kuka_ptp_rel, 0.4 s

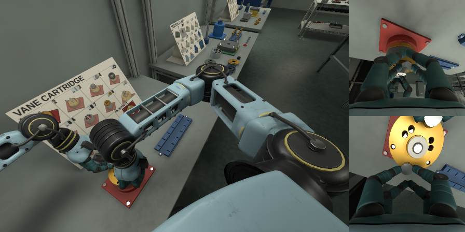R joints 82 26 -90 127 -98 92 -38, 304 -27 114, 0 0 -100, 75 -66 0, 18, tips 17 -17 130, 19 17 130, -19 7 129, -19 -2 128. L joints 77 35 -85 97 -75 79 17, 407 36 104, -31 -35 -88, 75 -67 0, 0, tips 19 4 130, 19 -5 131, -19 -17 131, -19 16 130. Torso joints 678. Base. Camera 117 -45 574, 53 -38 -76, -58 -81 0

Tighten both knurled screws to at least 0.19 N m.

R: PTP_REL {A1 -0.11, A2 -0.05, A3 0.06, A4 0.54, A5 -0.27, A6 0.06, A7 2.87}
R: GRIP(2.8)
L: PTP_REL {A1 -0.03, A2 -0.83, A3 0.14, A4 -1.02, A5 0.60, A6 1.22, A7 -2.09}
